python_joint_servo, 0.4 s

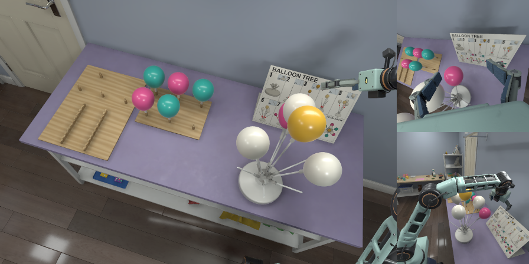R joints -2 27 -3 61 26 68 -29, 685 119 470, 40 39 -83, 45 -87 -20, 124. Torso joints 377. Base. Camera -66 442 1225, 48 11 -87, 30 -95 5
arm.servo_j([-0.043, 0.473, -0.045, 1.067, 0.459, 1.186, -0.501])
arm.gripper.move(0.124)
torso.move(0.377)
base.move(0.000, 0.000, 0.000)

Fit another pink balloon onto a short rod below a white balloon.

arm.servo_j([-0.042, 0.473, -0.045, 1.067, 0.459, 1.187, -0.502])
arm.gripper.move(0.125)
base.move(0.000, 0.009, 0.000)
